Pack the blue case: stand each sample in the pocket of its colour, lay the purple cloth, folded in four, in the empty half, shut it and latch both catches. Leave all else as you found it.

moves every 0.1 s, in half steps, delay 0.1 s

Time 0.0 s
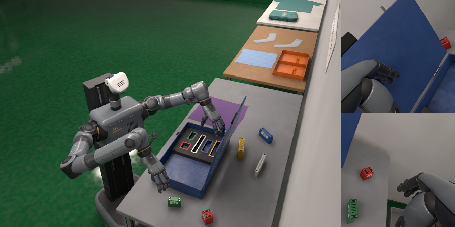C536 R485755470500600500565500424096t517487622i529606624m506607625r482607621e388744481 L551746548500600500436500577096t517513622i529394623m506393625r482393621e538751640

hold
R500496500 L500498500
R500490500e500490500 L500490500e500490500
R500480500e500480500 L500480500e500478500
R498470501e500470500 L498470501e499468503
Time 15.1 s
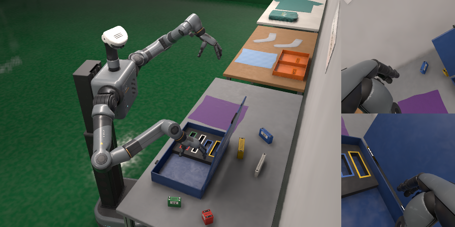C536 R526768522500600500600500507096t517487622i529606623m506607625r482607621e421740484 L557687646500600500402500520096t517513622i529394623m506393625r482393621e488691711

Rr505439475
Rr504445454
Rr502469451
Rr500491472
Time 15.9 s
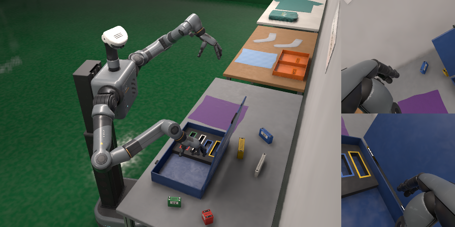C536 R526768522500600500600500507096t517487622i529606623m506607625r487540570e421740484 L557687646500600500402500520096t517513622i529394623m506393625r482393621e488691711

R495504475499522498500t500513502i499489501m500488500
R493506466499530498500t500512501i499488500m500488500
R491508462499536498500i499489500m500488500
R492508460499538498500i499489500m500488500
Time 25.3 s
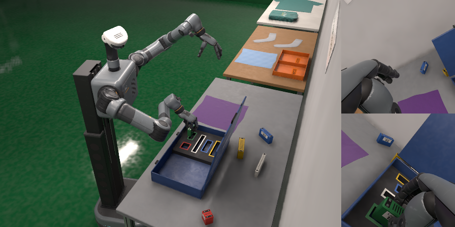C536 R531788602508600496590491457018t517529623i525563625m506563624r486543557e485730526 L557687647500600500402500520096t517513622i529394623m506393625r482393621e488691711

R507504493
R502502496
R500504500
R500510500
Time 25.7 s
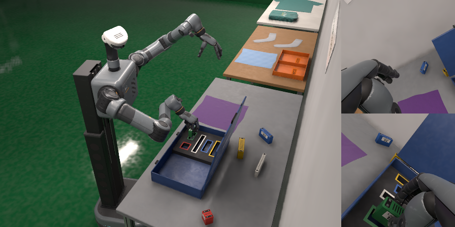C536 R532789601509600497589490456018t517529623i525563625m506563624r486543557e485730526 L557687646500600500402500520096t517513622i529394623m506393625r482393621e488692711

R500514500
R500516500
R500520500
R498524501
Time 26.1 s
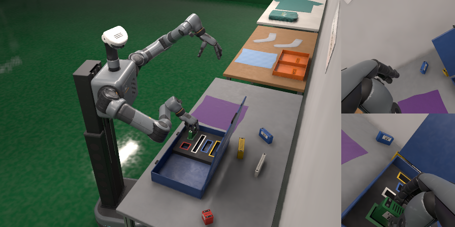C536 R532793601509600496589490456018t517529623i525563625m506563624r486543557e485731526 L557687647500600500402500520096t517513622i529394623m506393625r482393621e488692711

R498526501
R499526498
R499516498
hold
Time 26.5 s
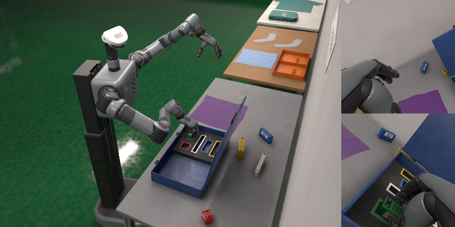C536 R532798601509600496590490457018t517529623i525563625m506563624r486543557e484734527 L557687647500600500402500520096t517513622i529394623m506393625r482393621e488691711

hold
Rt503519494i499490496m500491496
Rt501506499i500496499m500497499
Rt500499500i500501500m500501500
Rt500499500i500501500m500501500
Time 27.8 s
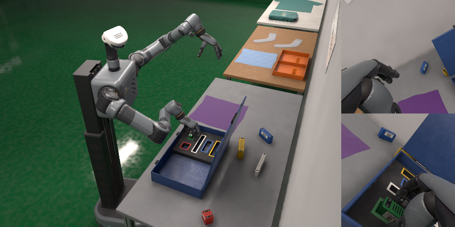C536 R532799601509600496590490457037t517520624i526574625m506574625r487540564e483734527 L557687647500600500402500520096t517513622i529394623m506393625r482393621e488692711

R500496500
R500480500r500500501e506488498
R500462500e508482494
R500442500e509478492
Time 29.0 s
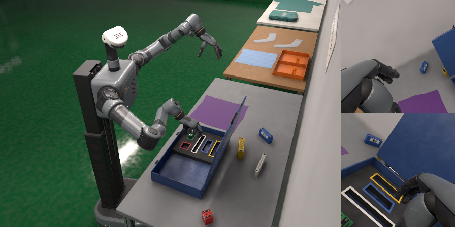C536 R531778574510600497594490466061t517508624i527586625m506586625r487540567e475720501 L557687646500600500402500520096t517513622i529394623m506393625r482393621e488691711

R494496395500490500500
R494494392500488500500
R494494392500488500500e412446446
R495494394500488500500e412444456
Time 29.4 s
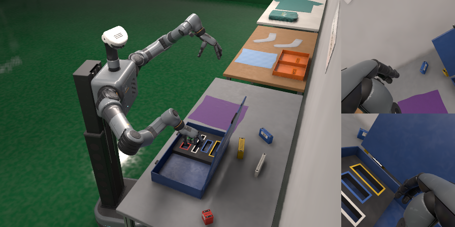C536 R530777550510600498596490474061t517508624i527586625m506586625r487540567e457711484 L557687646500600500402500520096t517513622i529394623m506393625r482393621e488692711

R494494395500488500500e415446464
R493496394500490500500e415450476
R493496394500490500500e425450486
R490496393500488500500
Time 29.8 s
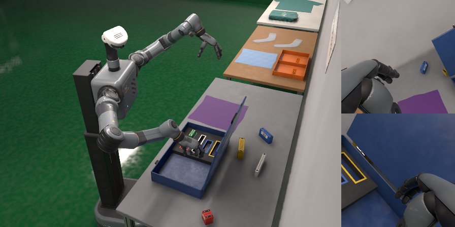C536 R528776527510600499598490483061t517508624i527586625m506586625r487540567e438699476 L557687647500600500402500520096t517513622i529394623m506393625r482393621e488692711

R487496393500488500500
R483498393500488500500
R481498394500486500500
R476500398500486500500
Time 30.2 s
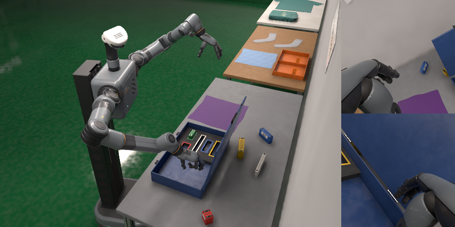C536 R525775504509600499599491493061t517508624i527586625m506586625r487540567e424690475 L557687646500600500402500520096t517513622i529394623m506393625r482393621e488691711

R472500398500488500500
R470502407500488500500
R472502420500488500500
R476504434500490500500
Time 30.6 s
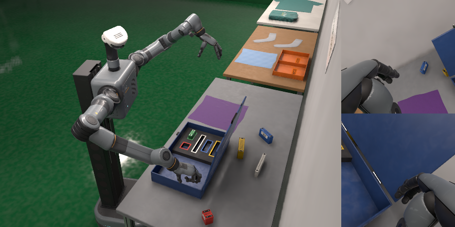C536 R519776483509600501600491503061t517508624i527586625m506586625r487540567e415684476 L557687646500600500402500520096t517513622i529394623m506393625r482393621e488691711

R479504444497492499500
R484504448497492499500
R491506448498492501500
R499506452498490501500
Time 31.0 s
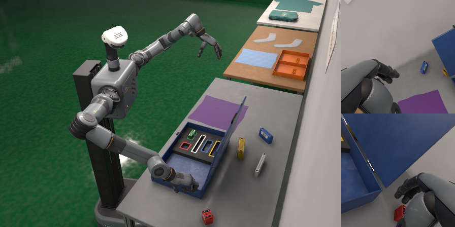C536 R515777470510600501599490509061t517508624i527586625m506586625r487540567e413682477 L557687647500600500402500520096t517513622i529394623m506393625r482393621e488691711

R503506454499490503500
R507506457499488503500
R533510456498486501500
R569514460500482500500
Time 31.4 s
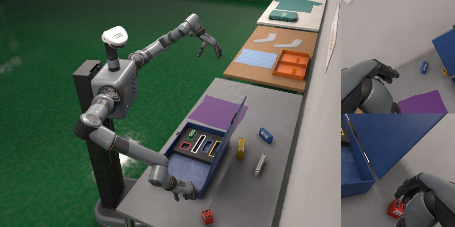C536 R516778461509600501598491518061t517508624i527586625m506586625r487540567e417683476 L557687646500600500402500520096t517513622i529394623m506393625r482393621e488691711

R595518469500482500500
R603522478498484501500
R579528487498488501500
R543536495
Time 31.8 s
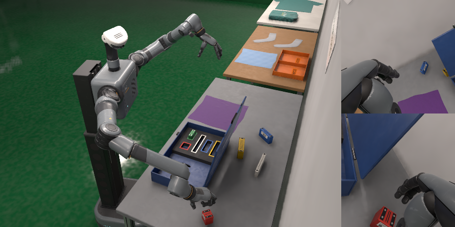C536 R536782455508600503595491530061t517508624i527586625m506586625r487540567e436695476 L557687646500600500402500520096t517513622i529394623m506393625r482393621e488691711

R514528495499498498500
hold
hold
hold
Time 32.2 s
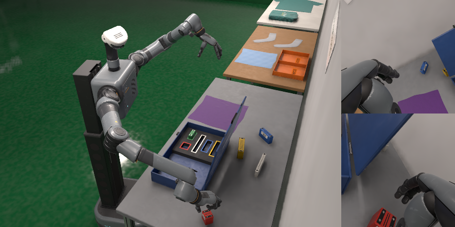C536 R540787454508600503594491532061t517508624i527586625m506586625r487540567e444701477 L556687646500600500402500520096t517513622i529394623m506393625r482393621e488691711

hold
hold
R500500500
R502498499
hold
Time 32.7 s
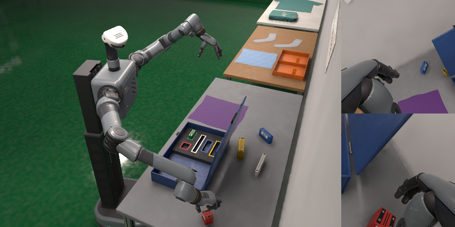C536 R540787454508600503594491532061t517508624i527586625m506586625r487540567e443701477 L557687646500600500402500520096t517513622i529394623m506393625r482393621e488691711

hold
R503518501t500502500i500499500m500499500
R506538501498502501500i500500499e519518506
R507548500t500508500i500497500m500496500r500500499e521524510
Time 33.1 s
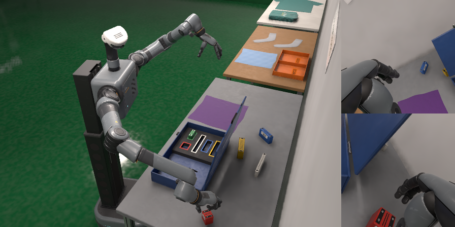C536 R540788454508600503594491532061t517508624i527586625m506586625r487540567e444702477 L557687646500600500402500520096t517513622i529394623m506393625r482393621e488691711

R506546498t500502500i500498500m500498500r500500501e518530509
R502542499t500505500i500496501m500497500r500500499e513530508
R500532500t501514499i499491500m500493499r500500498e503532505
R500518500t500502500i500499500m500498500r500500499e499522503
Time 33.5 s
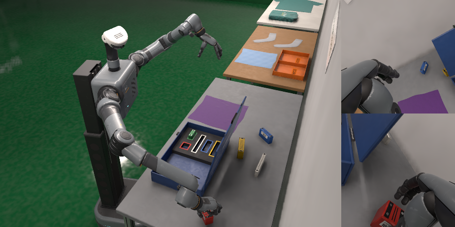C536 R541798454508600502595492531053t517513624i527583625m506583625r487540567e448708479 L557687646500600500402500520096t517513622i529394623m506393625r482393621e488692711

Rt500496500r500500501e501504502
Rt499491500m500503500
Rt499502500i500496500m500497500
Rt500505500m500495500
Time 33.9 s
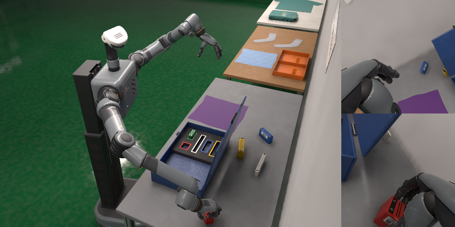C536 R541801454508600502595492531050t517514624i527581625m506581625r487540566e449711480 L557687646500600500402500520096t517513622i529394623m506393625r482393621e488691711

hold
Rt500505500i500495500m500495500
Rt500504500i499495500m500495500
Rt500504500i499495500m500495500
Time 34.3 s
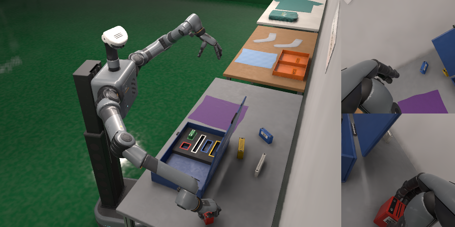C536 R541801454508600502595492531041t517518624i526577625m506576625r487540567e449711480 L557687646500600500402500520096t517513622i529394623m506393625r482393621e488691711

Rt500503499i500498499m500498499
Rt501514497i500494499m500495498r500500498
Rt502524494i499490498m500490497r500500497
Rt502526493i499488498m500489497
R500494500t502526493i499486497m500487496r500500497
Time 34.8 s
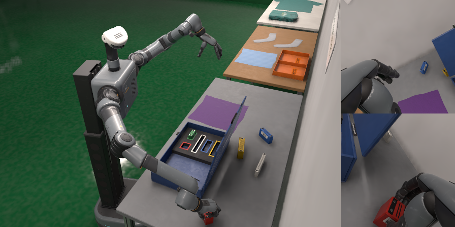C536 R541801454508600502595492531035t517522623i526573625m506573624r487540565e449711480 L557687646500600500402500520096t517513622i529394623m506393625r482393621e488691711

R500474500t503525493r500500497
R498446501
R493420507499504498500r500500497
R482406517500508500500
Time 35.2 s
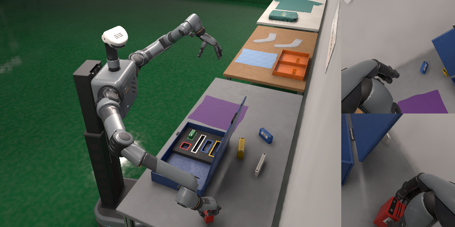C536 R541795454508600502595492531034t516522623i526573625m506573624r487540561e447707479 L557687646499600500402500520096t517513622i529394623m506393625r482393621e488691711

R457424537500516500500
R437456553500524500500r500501498
R440482553502522499500
R459494543504516499500e459460504
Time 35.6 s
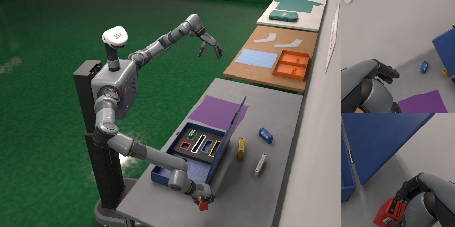C536 R533780460508600500598492520034t516522623i526573625m506573624r487541559e432690475 L557687646499600500402499520096t517513622i529394623m506393625r482393621e488691711

R468500531503512501500r500501498
R472500529501512502500
R468502531503512501500
R467500537502514499500
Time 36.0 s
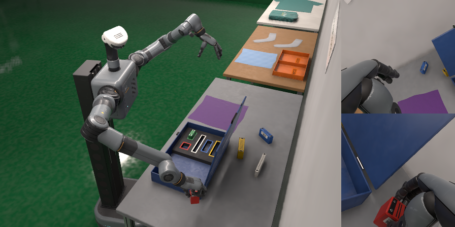C536 R525779468508600500599492509034t516522623i526573625m506573624r487542557e423684476 L557687646499600500402499520096t517513622i529394623m506393625r482393621e488692711

R469498540502514499500
R471500542503514501500
R471500539501514502500
R474500547500516500500
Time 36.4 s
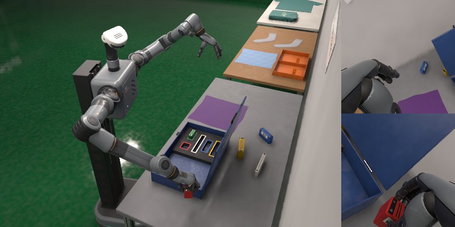C536 R518779475508600499600492498034t516522623i526573625m506573624r486542556e415684476 L556687646500600500402500520096t517513622i529394623m506393625r482393621e488692711

R482498573500522500500
R495496595502526499500
R520494603502524499500
R539494592500518500500
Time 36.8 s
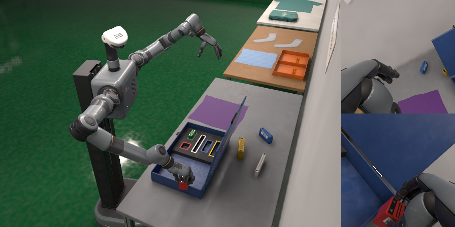C536 R514779487508600498598491485034t516522623i526573625m506573624r486542556e413684476 L557687646500600500402500520096t517513622i529394623m506393625r482393621e488692711

R548496577501512502500e555544489
R548498564500508500500
R548498564500508500500
R549494575500508500500
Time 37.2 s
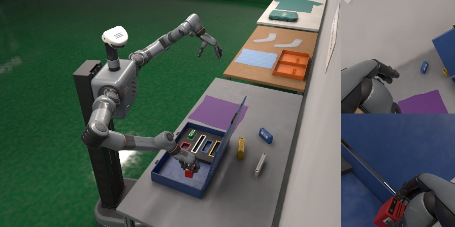C536 R522778506508600497596491473034t516522623i526573625m506573624r487542556e425693474 L557687647500600500402500520096t517513622i529394623m506393625r482393621e488691711

R544492589500508500500
R534494600498508501500
R517494607498508501500e583544526
R500496607499508498500e576538530
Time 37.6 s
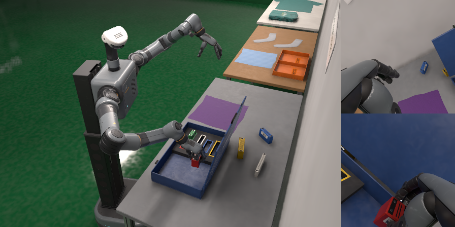C536 R533777526508600497594492466034t516522623i526573625m506573624r486542556e442704477 L557687646500600500402500520096t517513622i529394623m506393625r482393621e488691711

R483496606499508498500
R472494604500508500500
R462496601500506500500
R458498599500506500500e560538549
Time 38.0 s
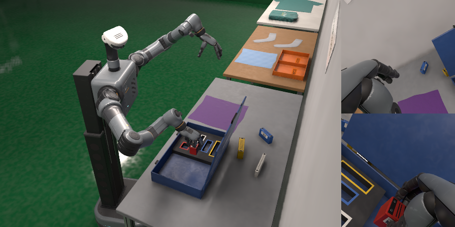C536 R530776550508600496591491460034t516522623i526573625m506573624r486542556e458713485 L557687646500600500402500520096t517513622i529394623m506393625r482393621e488692711

R458502599501506502500e566532561
R466512591500506500500e562528562
R477534569e544532554
R490550546e525534541
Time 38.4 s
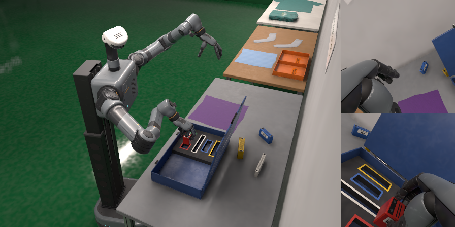C536 R522777570508600496589491455034t516522623i526573625m506573624r486542556e471721497 L557687646500600500402500520096t517513622i529394623m506393625r482393621e488691711

R500556522501500502500e508530526
R503546508e500522514
R501524502e499510506
Rt504526493r500501500
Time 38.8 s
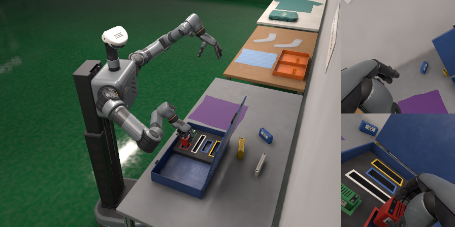C536 R521788577508600495589491455034t516522623i526573625m506573624r486542556e474727503 L557687646500600500402500520096t517513622i529394623m506393625r482393621e488691711

hold
R500500500
R500500500
R497500502497500499500
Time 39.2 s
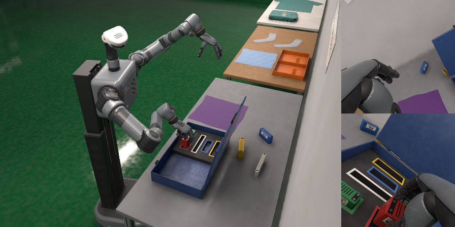C536 R521789577508600496589491455034t517522623i526573625m506573624r486543556e474727503 L557687647500600500402500520096t517513622i529394623m506393625r482393621e488691711

R495500503
hold
R498502501
R498506501
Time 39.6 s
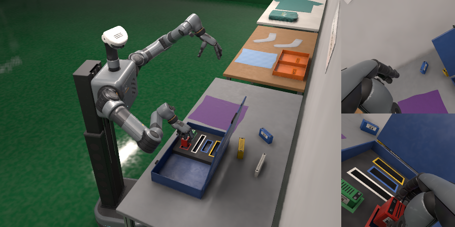C536 R520789578508600494589490455034t517522624i526573625m506573624r486543556e474728504 L557687646500600500402500520096t517513622i529394623m506393625r482393621e488691711

R499512498
R499514498
R500516500
R500520500
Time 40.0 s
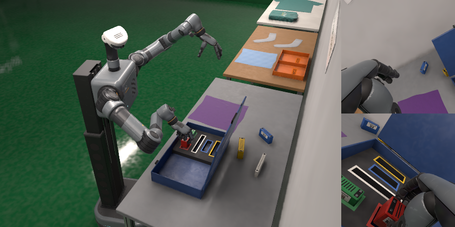C536 R520791577508600494589490455034t517522624i526573625m506573624r486543556e474729504 L557687646500600500402500520096t517513622i529394623m506393625r482393621e488691711

R500524500
R500528500
R500526500
Re503500505
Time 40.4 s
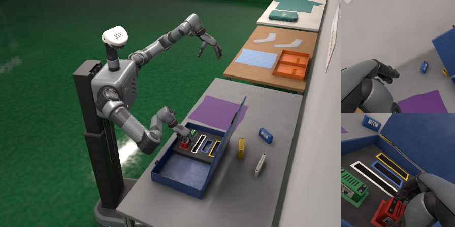C536 R520797578508600494589490455034t517522624i526573625m506573624r486543556e473731505 L557687647500600500402500520096t517513622i529394623m506393625r482393621e488691711

hold
hold
hold
hold
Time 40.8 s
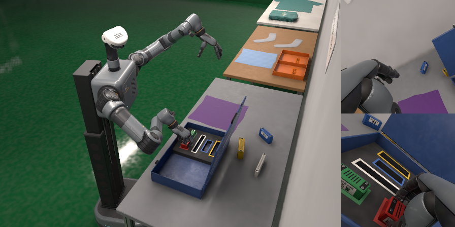C536 R520798577508600494589490455034t517522624i526573625m506573624r486543556e474731506 L557687646500600500402500520096t517513622i529394623m506393625r482393621e488692711

hold
R497500499
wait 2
Rt502523494i499488497m500489497 L498524497500502500500t500499500i500501500m500501500r500501500
R500498500t501511498i500494499m500495499 L494552495500504500500t500494502i499506501m500507500r501507500
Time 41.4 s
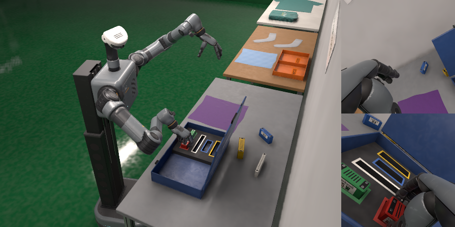C536 R520799577508600494589490455034t517522624i526573625m506573624r486543556e473731506 L557687646500600500402500520096t517513622i529394623m506393625r482393621e488692711

R500482500t500499500i500501500m500501500 L493580493500508500500t500489502i499511501m500512500r501512500
R498462501 L492596491500510500500t500485501i499514501m500512500r501512500
R498442501t500499500i500502500m500502500 L488604489500510500500t500487500i499512500m500512500r501512500
R502428496i500501500m500500499e505468487 L488606489500508500500t500491499i499512500m500512500r501512500
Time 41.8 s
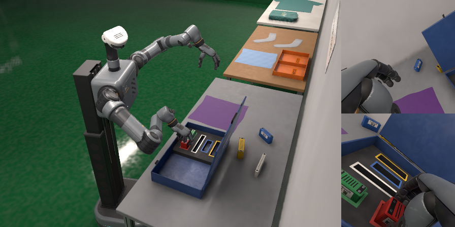C536 R520793577508600495589490455038t517519624i526574625m506574625r486543556e473730505 L555706645500600500403500526076t517499624i528408625m506405625r483406621e483696716

R515426473498492501500t500499500i500502500m500502500e495450465 L489606488500508500500t500490500i499511500m500512500r501512500
R529434446499484503500t500493500i501506500m500506500r500498504e475438442 L491608487500510500500i500505500m500505500r500505500
R542454423502478503500t500494500i500505500r500499505e451434429 L491608487500510500500t500494500i500504500m500505500r500505500
R547472412503476505500r500499505 L491604487500510500500t500492500i500504500m500502500
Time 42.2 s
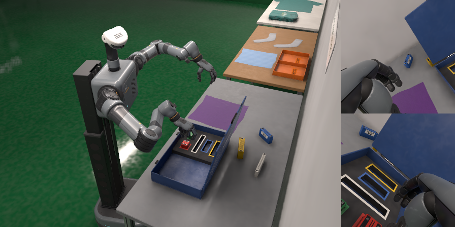C536 R525778570507600495592491462045t517516624i526578625m506578624r487542558e472720497 L553729642500600500405500533054t517489624i527419625m506417625r484417621e476703720

R539478405503474505500m500501500r500499506 L489606488500510500500t499500500i500501500r500502500
R527480401502472503500 L488606489500510500500t500495500i500503500m500502500
R510478398502472503500r500499504 L488606489499510498500t500502500i500499500m500501500
R496478399502472503500e407432460 L490600490499508498500
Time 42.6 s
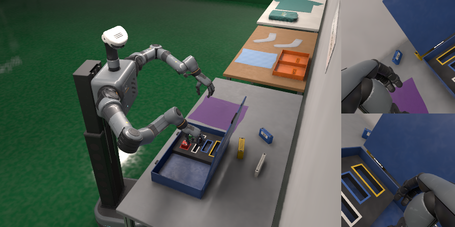C536 R532774549504600498598496482050t517514624i527580625m506580624r487541565e456707483 L551752639499600500408500540047t517484624i526421625m506420625r484420621e472711721

R482480399502472503500e404430469 L492582491500508500500
R473480404501474504500 L494560495
R474484423501480504500 L496532498502502499500
R482488445501486502500
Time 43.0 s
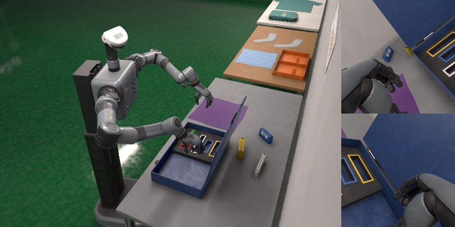C536 R528769528501600499600499502050t517513624i527580625m506580624r487540566e436693476 L549768638500600500410500544050t517486624i527420625m506420625r484420621e470720720

R490494471
hold
hold
hold
